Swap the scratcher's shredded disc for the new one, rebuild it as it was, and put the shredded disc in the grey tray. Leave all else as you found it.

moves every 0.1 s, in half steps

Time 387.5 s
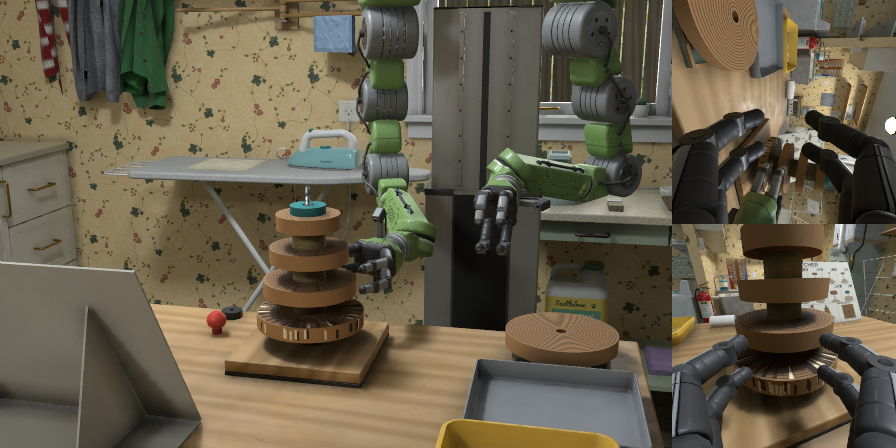C514 R503607581443503418418500557069t518458646i518542646m482543647r482458647e529586707 L568593593468527409491404474038t518528646i518473646m482473646r482527646e653585690

Rt500489500i500510500
Rt500494502i500509500
Rt500488500i500514499
Rt500482497i500514498
Rt500478495i500514498
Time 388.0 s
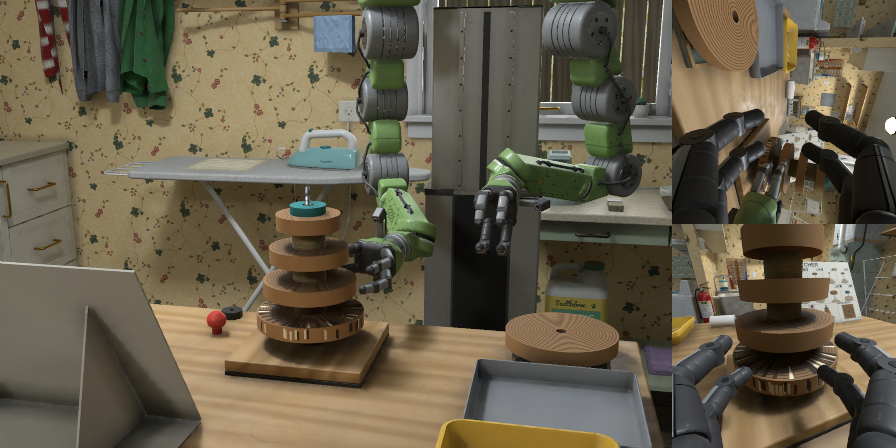C514 R504607581443503418418500557105t518438646i518559646m482543647r482458647e529586707 L568593593468527409491404474038t518528646i518473646m482473646r482527646e653585690

Rt500483496i500514497
Rt500488497i500514496
Rt500491498i500514495
Rt500492498i500511496
Rt500493497i500508497
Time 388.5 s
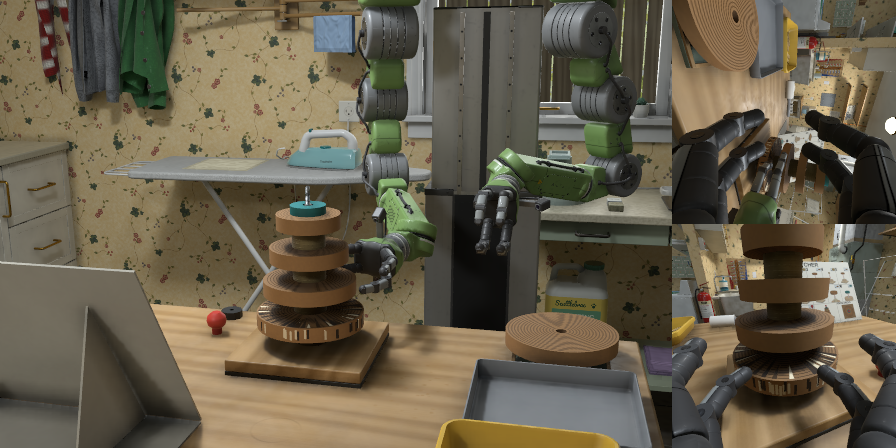C514 R504607581443503418418500557126t518419641i518579640m482543647r482458647e529586707 L568593593468527409491404474038t518528646i518473646m482473646r482527646e653585690

Rt500493497i500506498
Rt500494497i500505498
R498500500t500495498i500505499
R492500489t500496498i500504499
R484498477t500496498i500504499
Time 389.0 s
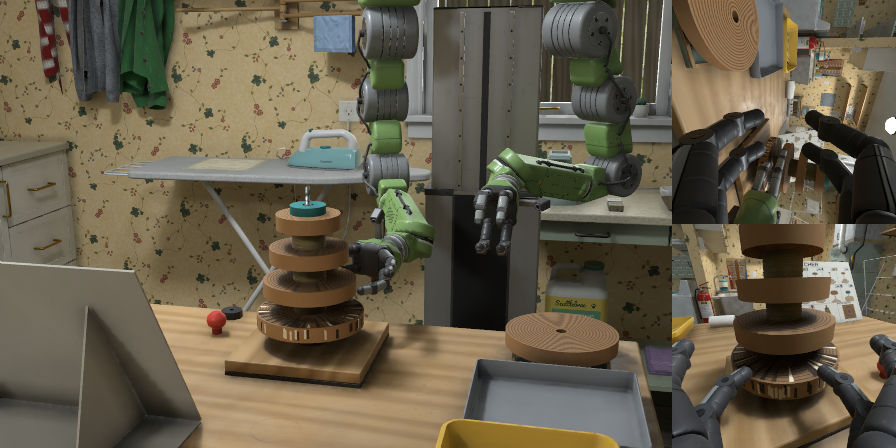C514 R502608580443503418418500557126t518410637i518587638m482543647r482458647e529586706 L568593593468527409491404474038t518528646i518473646m482473646r482527646e653585690

R477498466t500496498i500505498
R472500461
R470500459t500497498i500505498
R470500461t500496498i500504498
R472498461t500497498i500505498
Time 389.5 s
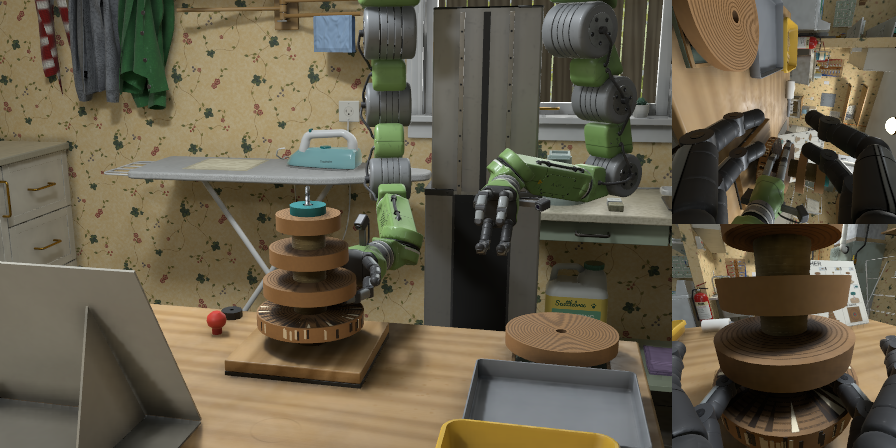C514 R495608569443503418418500557126t518405634i518594635m482543647r482458647e530587696 L568593593468527409491404474038t518528646i518473646m482473646r482527646e653585690

R474498463t500497498i500505497
R479498470t500496497i500505497
R485498479i500506495
R491500490t500498498i500505496
Rt500499499
